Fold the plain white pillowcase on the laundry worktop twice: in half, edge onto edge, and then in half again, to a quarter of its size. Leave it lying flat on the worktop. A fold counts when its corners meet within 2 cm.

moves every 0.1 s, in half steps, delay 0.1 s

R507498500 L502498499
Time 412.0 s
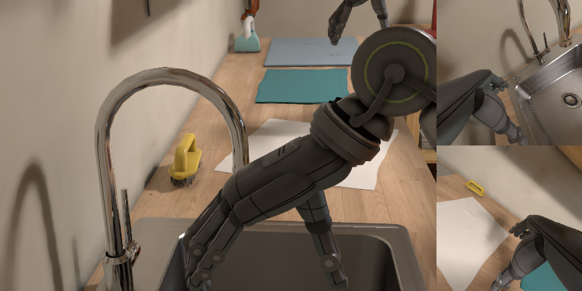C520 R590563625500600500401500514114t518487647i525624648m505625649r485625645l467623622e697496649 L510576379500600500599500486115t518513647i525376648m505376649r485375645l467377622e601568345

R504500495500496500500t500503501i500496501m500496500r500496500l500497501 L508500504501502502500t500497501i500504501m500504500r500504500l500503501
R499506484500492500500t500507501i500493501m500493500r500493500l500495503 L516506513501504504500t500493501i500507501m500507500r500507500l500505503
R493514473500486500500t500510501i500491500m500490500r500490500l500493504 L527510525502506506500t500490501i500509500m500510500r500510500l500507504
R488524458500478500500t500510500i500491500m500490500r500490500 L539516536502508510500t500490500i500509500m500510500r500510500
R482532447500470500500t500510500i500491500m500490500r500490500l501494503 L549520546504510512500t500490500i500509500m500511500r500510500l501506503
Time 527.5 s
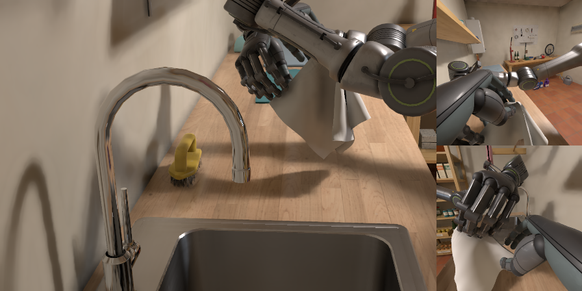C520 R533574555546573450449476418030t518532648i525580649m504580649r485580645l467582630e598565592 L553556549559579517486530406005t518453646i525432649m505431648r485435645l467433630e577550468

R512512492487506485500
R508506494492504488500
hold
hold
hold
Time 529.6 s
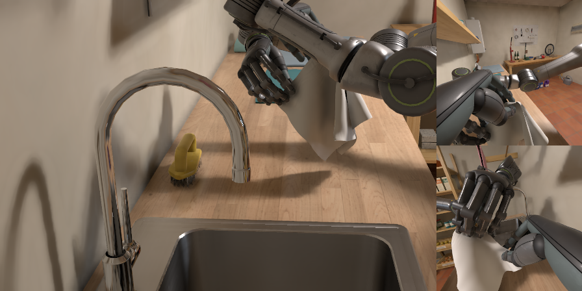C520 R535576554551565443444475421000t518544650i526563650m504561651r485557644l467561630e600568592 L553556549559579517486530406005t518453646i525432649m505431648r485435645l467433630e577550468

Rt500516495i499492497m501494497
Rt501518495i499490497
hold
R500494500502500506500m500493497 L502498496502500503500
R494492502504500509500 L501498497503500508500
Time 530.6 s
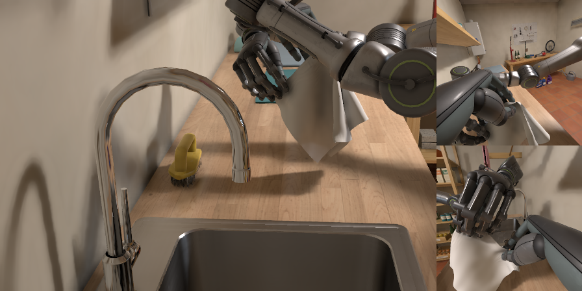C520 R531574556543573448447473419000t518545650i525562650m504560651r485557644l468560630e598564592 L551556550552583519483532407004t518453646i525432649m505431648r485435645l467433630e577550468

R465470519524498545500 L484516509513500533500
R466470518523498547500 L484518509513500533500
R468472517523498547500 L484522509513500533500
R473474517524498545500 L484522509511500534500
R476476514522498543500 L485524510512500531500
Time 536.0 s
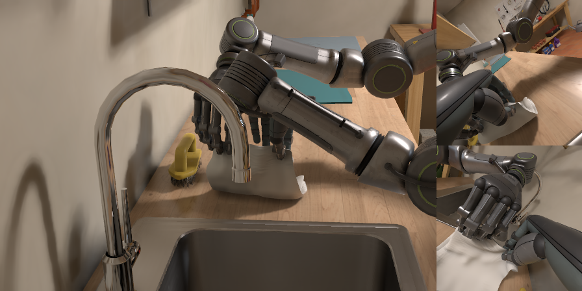C520 R500596522492597475470474408000t518545650i525562650m504560651r485557644l468560630e590568563 L526596513508597525470526408004t518453646i525432649m505431648r485435645l467433630e581579442

R491584455 L490584458491500504500
R494576463 L492576464491500504500
R496558473 L496560473
R499542481 L497544482494500502500
R502524492 L499524488
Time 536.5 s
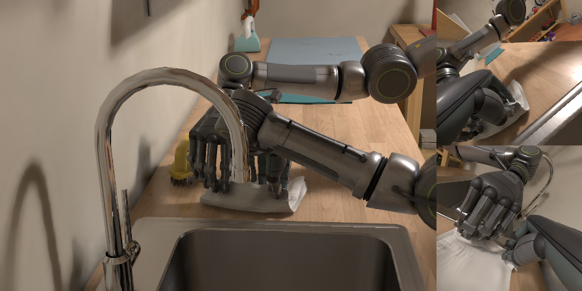C520 R497613514492597475470474408000t518545650i525562650m504560651r485557644l468560630e589569556 L524613505506598518470519407004t518453646i525432649m505431648r485435645l467433630e583584439

R504512495 L501512494
hold
hold
hold
hold
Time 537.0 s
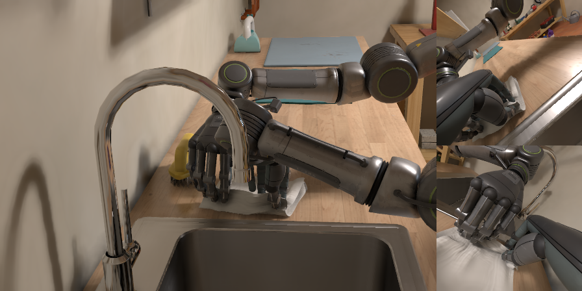C520 R497616513492597475470474408000t518545650i525562650m504560651r485557644l468560630e589568554 L523616504506598517469518406004t518453646i525432649m505431648r485435645l467433630e583584439

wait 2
R505498489 L503498491497500502500
R504498481 L502498482492500503500
R504498468 L501498470486500505500
R502498457 L500498461482500505500
R502498450 L501498456480500506500
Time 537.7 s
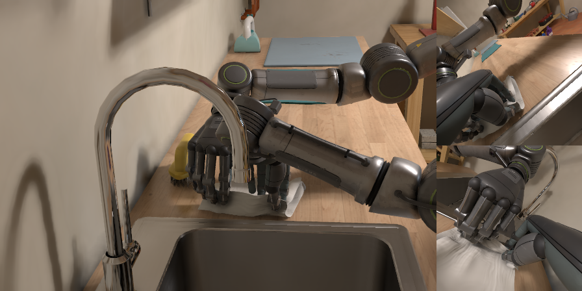C520 R497616510492597475470474408000t518545650i525562650m504560651r485557644l468560630e589568553 L523616501504599513469513406004t518453646i525432649m505431648r485435645l467433630e583585438

R501498446 L502498450477500506500
R502498443 L501500448476500507500
R502498443 L501498448476500507500t501495499
R503500444 L500498451476500507500
R504504449 L500498454478500508500
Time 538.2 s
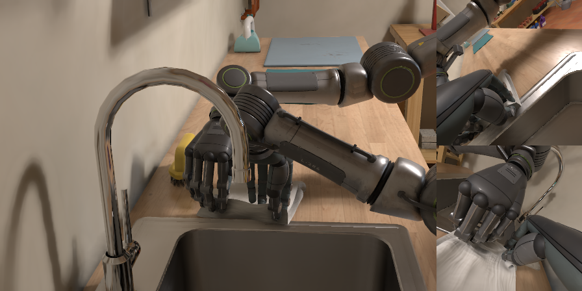C520 R496615500492597475470474408000t518545650i525562650m504560651r485557644l468560630e588566547 L523616491499600498469498405004t517453646i525432649m505431649r485435645l467433630e583586437

R503498459 L501498463482500505500t502494498m500502499r500501500l500501500
R503494469 L502498472486500505500
R506496481 L503498483
hold
hold
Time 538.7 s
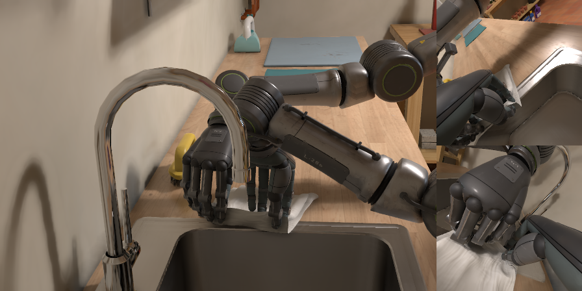C520 R495616493492597475470474408000t518545650i525562650m504560651r485557644l468560630e587564542 L522616484496599488469487406004t517453646i525432649m505431648r485436645l467434630e584586436

hold
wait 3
R509496503 L502498503
hold
hold
hold
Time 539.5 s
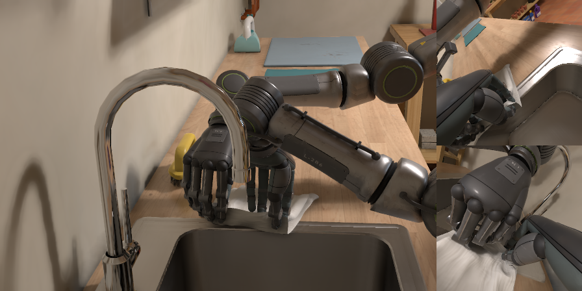C520 R496616493492597475470474408000t518545650i525562650m504560651r485557644l468560630e587565542 L522616484496599487469487406004t517453646i525432649m505431648r485436645l467434630e584586436

hold
Rt501516495i500492497m501495497r500501501l499501500
R507496500t500503497i500504500m500506499r499512502l498510502
Rt499484499i500519501m500526502r499527501l498524502
Rt499474499i500530500m501527500r499531500l499530500
Rt500475500m501519499r501519499l501519499
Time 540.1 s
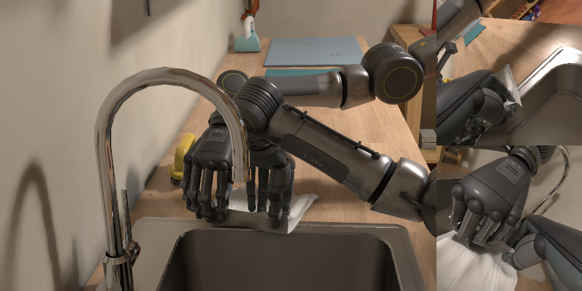C520 R496616493492597475470474408019t518538649i525572652m504577652r484577646l465578632e587565542 L522616484496599487469487406004t517453646i525432649m505431648r485436645l467434630e584586436

Rt500485499i500515498m501511497r501511499l502510499
Rt500491499i500505499l502506499
R507498500t500493499
hold
Rt500496500
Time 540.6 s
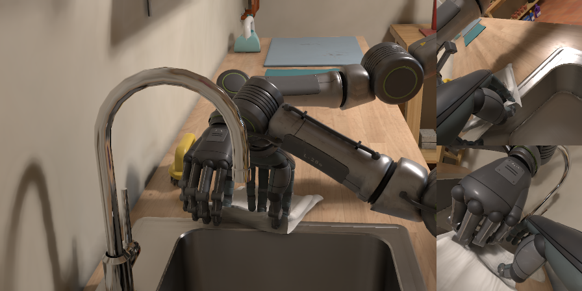C520 R496616493492597475470474408058t518517647i525593649m505593649r485593645l467595630e587565542 L522616484496599487469487406004t517453646i525432649m505431648r485436645l467434630e584586436

R507496500
R507494500t500499501
R506490498
R505486497t500500501
R506480498500502500500
R506472505500504500500t500502500
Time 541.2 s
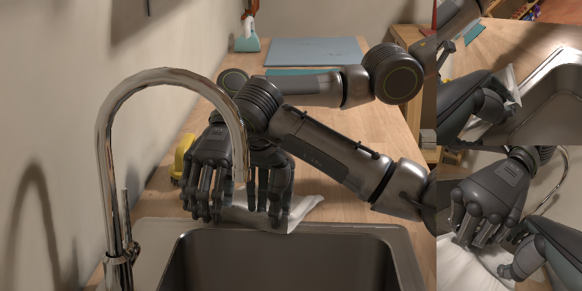C520 R496615493492597475470474408059t518516648i525593649m505593649r485593645l467596630e587565542 L522616484496599487469487406004t517453646i525432649m505431648r485436645l467434630e584586436

R508464519502506499500
R508456536502512499500t500502500
R510456549504518499500
R512466552506530498500
R513476554508538497500
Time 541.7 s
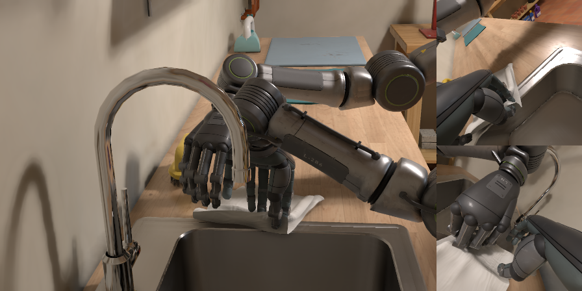C520 R496608498491597478464476410057t518518648i525593649m505593649r485593645l467596630e590570545 L522616484496599487469487406004t517453646i525432649m505431648r485436645l467434630e584586436

R517486556508544494500
R517492559508546494500
R518496561508548494500
R516498562509548496500
R518502561509548496500
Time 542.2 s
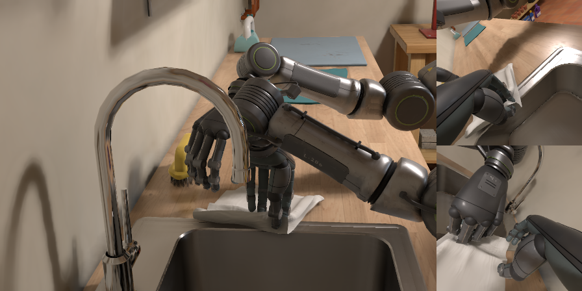C520 R499606509489598486438482424057t518518648i525593649m505593649r485594645l467596630e597582550 L522616484496599487469487406004t517453646i525432649m505431648r485436645l467434630e584586436

R515504557511548495500
R516508552510548493500
R515512546509548492500
R516516540507548493500
R516520537506548491500
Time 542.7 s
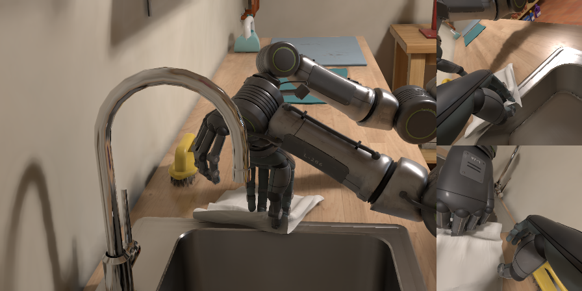C520 R501608521490599495416489447057t518518648i525593649m505593649r485594645l467596630e603591550 L522616484496599487469487406004t517453646i525432649m505431648r485436645l467434630e584586436

R517520535506546491500
R517522535506546491500
R514520531506542491500
R512518528507536493500
R509514520505528494500
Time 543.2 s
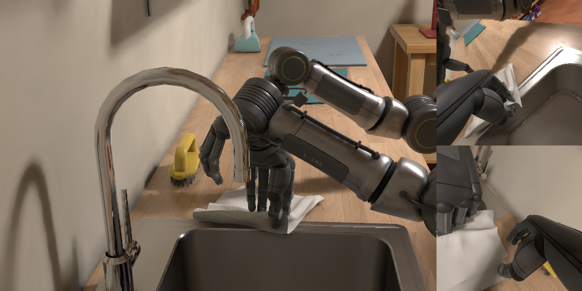C520 R504612528495600501403496475057t518518648i525593649m505593649r485594645l467596630e607595547 L522616484496599487469487406004t517453646i525432649m505431648r485436645l467434630e584586436

R507510514505520497500
hold
R505502504502506499500
hold
hold
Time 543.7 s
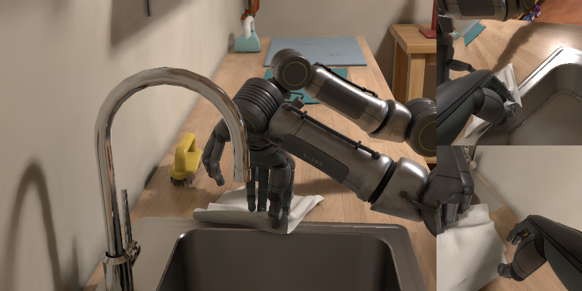C520 R505614530498600503401498486057t518518648i525593649m505593649r485594645l467596630e608596545 L522616484496599487469487406004t517453646i525432649m505431648r485436645l467434630e584586436

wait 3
R499496498
hold
R499498498
hold
hold
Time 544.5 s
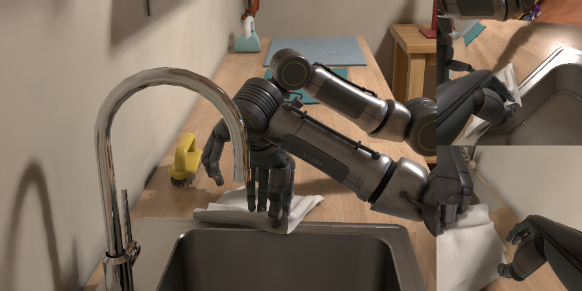C520 R505614530498600503401498486057t518518648i525593649m505593649r485594645l467596630e608596545 L522616484496599487469487406004t517453646i525432649m505431648r485436645l467434630e584586436

R502498499
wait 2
R511500502500512500500t500499500i500501500m500502501r500501500l500502500
R522504507500524500500
R530510508500534500500i500501500m500501500r500501500l500501500
R532516507499536498500
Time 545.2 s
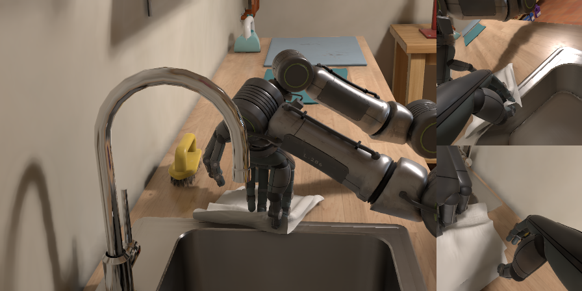C520 R506615531498600503400499493059t518518648i525593649m505594650r485594645l467597630e609597544 L522616484496599487469487406004t517453646i525432649m505431648r485436645l467434630e584586436

R525518505499528498500
R517520503502518499500
R508516502502510499500
R504514499
hold
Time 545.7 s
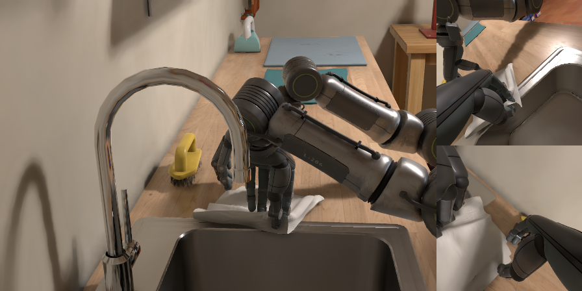C520 R510619532499600504400499508059t518517648i525594649m505594649r485594645l467597630e613601540 L522616484496599487469487406004t517453646i525432649m505431648r485436645l467434630e584586436

R503504501
hold
R503504501
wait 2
R503506501500498500500 L502498499502500499500
R503506501499498498500t501502500i500498500m500498500r500498500l500499500 L502498499504500499500
R504506502501504497500t501503500m500499500r500496500l500496500 L502498499506500498500
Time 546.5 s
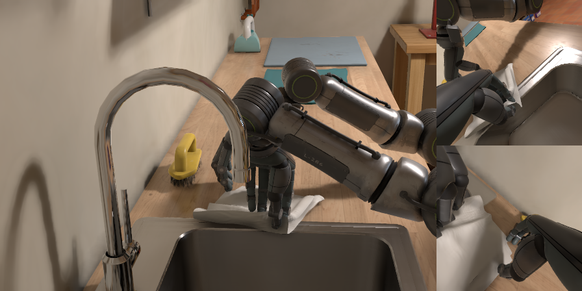C520 R510619531500600504400500509059t517518648i525594649m505594649r485595645l467597630e613600539 L522616484496599487469487406004t517453646i525432649m505431648r485436645l467434630e584586436

R505506504502512499500t501507500i500496500m500498500r500494500l500494500 L502498499506500498500
R509504506502520499500t501512499i500494500m500498500l500495500 L502498499506500498500
R510504508503526501500t501512498i499494499m500497499r500497500l500496500 L501498497508500497500
R510506508503528501500t501510498i499494499m500496499r500496500l500496500 L501498497508500497500
R510504508503530501500t500507499i500495499m500495500r500496500l500496500 L502498496508500497500
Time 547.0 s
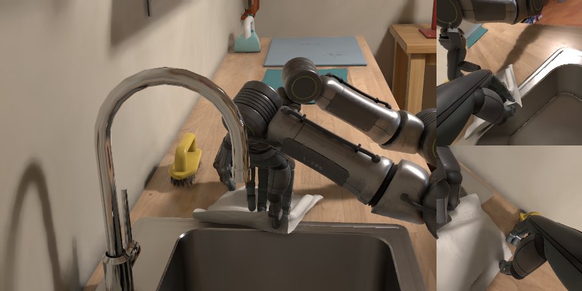C520 R511619532502600504401501516044t518528647i525588649m505591649r485588645l467591630e612600538 L522616485497600492469491405004t517453646i525432649m505431648r485436645l467434630e583586435

R510504508502530499500r500496500l500497500 L503498498508500497500
R512502506502532499500t500504500i500497500m500497500r500497500l500497500 L504498499506500498500
R510502508503532501500t500504500i500496500m500497500r500497500l500496500 L503498501
R512502506503534501500m500497500r500497500
R512502506503534501500t500504500i500497500m500497500r500497500l500497500
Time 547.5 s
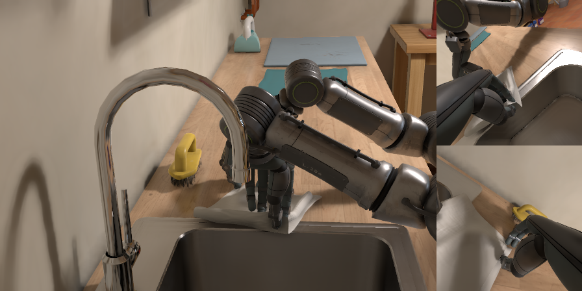C520 R512619533502600504407501536031t519535646i525582648m505585648r485582645l467585630e613600534 L522616484499600496469496405004t517453646i525432649m505431648r485436645l467434630e583587433

R512502506503534501500i500497500m500497500r500497500l500497500
R509502506503526501500t500501500i500498500r500497500l500497500
Rt499498500r500497500l500497500
Rt499497501r500497500
Rt499496501i500501500
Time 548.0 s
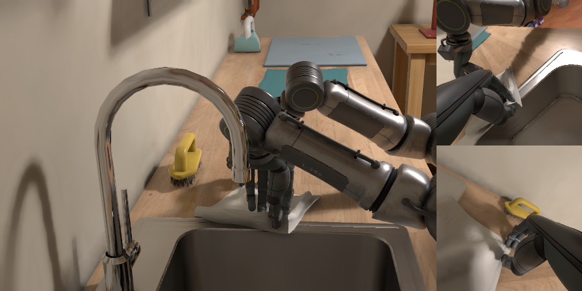C520 R514619534503600505416500553024t519538646i525578648m505581649r485578645l467580630e613599530 L522616484499600496469496405004t517453646i525432649m505431648r485436645l467434630e583587433

Ri500502501l500499500
Rt499496501
Rt499496501
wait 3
R503504501t500496501
R502504503 L502498503
R503504508 L502500506
R502504513 L500500514
R502504520t499497501 L499498520
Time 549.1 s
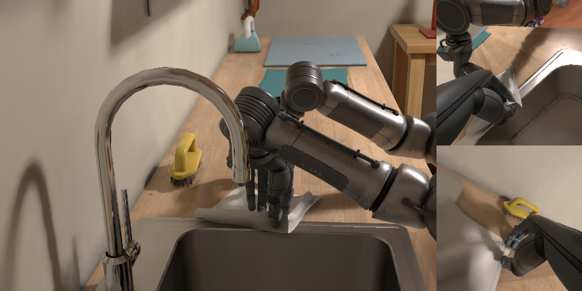C520 R514619535503600505416500554028t519535647i525579649m505581649r485576645l467578630e613599530 L522616485499600496469496405004t517453646i525432649m505431648r485436645l467434630e583587433

R501504529 L501498529
R502504538 L501498533
R501506543 L500498539
R500506546l500499500 L498498540
R500506546 L500498542
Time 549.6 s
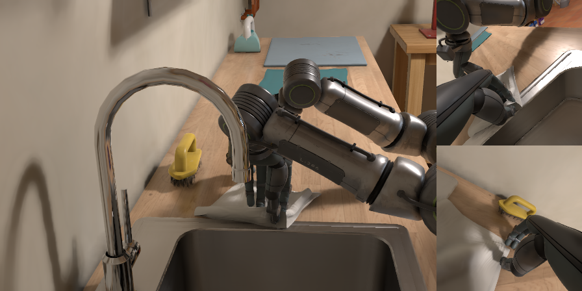C520 R513619540503600505416500554030t519532648i525579649m505581649r485576645l467578630e612600534 L522616490499600496469496405003t517453646i525432649m505431648r485436645l467434630e583585436

R499506547 L500498542
R500506546 L500498542
R500506546 L498496540503500501500
R502506545 L500498539
R501506543 L502498538
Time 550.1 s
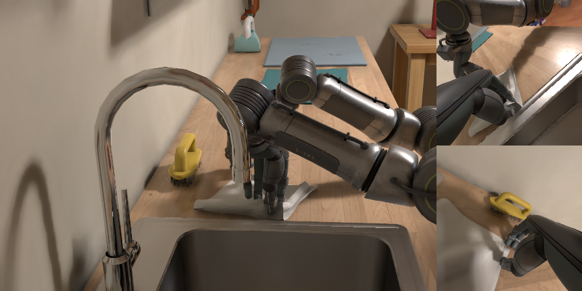C520 R513619548503600505416500554031t519532648i525579649m505581649r485576645l467577630e612600541 L521616498499600497469496405003t517453646i525433649m505431648r485436645l467434630e582582442

R501506540 L501498536
R501506536 L500498532
R502506530 L500498524
R501506526 L501498519
L502498513
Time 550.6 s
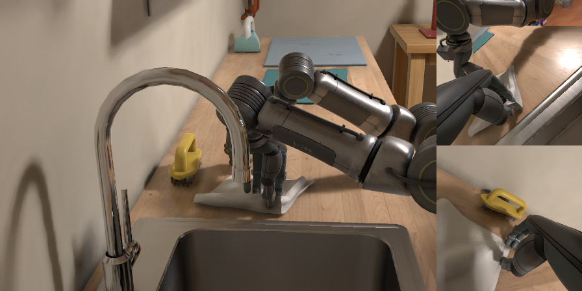C520 R512619555503600505416500554031t519532648i525579649m505581649r485576645l467577630e611600547 L521616504499600497469497405003t517453646i525433649m505431648r485436645l467434630e582579446

R502506510
L502498503
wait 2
R502504503
R502500503
R502496503
R504490502
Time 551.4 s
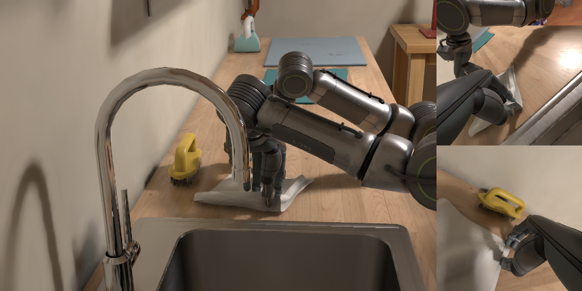C520 R512619557503600505416500554031t519532648i525579649m505581649r485576645l467577630e611600549 L521616506499600497469497405003t517453646i525433649m505431648r485436645l467434630e582578447

R503482505
R505472507
R504462512
R505456518t500497500i500503500m500502500r500508500l500509500
R504458524
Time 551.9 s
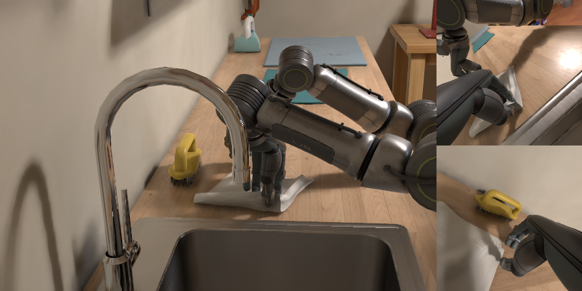C520 R513615558503600505416500554031t518532648i525580649m505581649r485576645l467578630e611599550 L521616506499600497469497405003t517453646i525433649m505431648r485436645l467434630e582579447

Rt500497500
Ri500501500
hold
hold
R503498498500496500500 L502498496508500497500
